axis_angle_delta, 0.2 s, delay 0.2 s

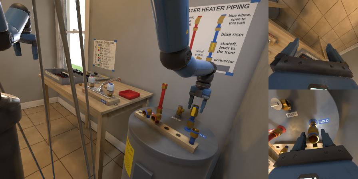R 424 -576 139, 0 0 -100, -57 -82 0, 52. L 475 429 290, 10 6 -99, 0 100 6, 94. Camera -224 -239 387, 96 3 -28, 7 -99 13

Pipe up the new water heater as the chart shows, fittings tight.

right position: -1.8 0.7 4.2; rotation: 0.00 0.01 1.00 24.7; gripper: 4.8
left position: 0.0 0.0 0.0; rotation: -0.74 -0.67 0.02 0.1
